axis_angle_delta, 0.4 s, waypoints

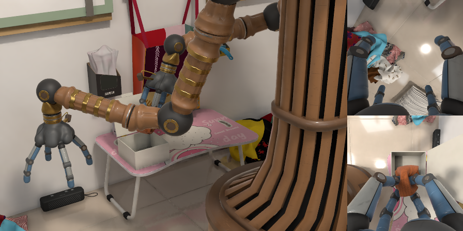R 563 208 423, -1 35 -94, 71 -66 -26, 19, tips 0 -21 176, 18 0 175, -1 18 174, -18 1 175. L 511 612 348, 0 0 -100, 0 -100 0, 195, tips 0 110 179, 110 0 179, 0 -110 179, -110 0 179. Base. Camera -1020 1072 1197, 79 -47 -39, -52 -85 -2

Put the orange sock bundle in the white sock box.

right position: 0.6 5.4 -2.2; rotation: -0.95 -0.30 -0.09 2.4; gripper: 0.4; thumb: 0.0 0.4 -0.2; index: -0.5 0.0 -0.2; middle: 0.1 -0.4 -0.2; ring: 0.4 -0.1 -0.2
left position: 0.0 0.0 0.0; rotation: 0.01 -1.00 -0.01 0.1
base: 0.0 0.0 0.0
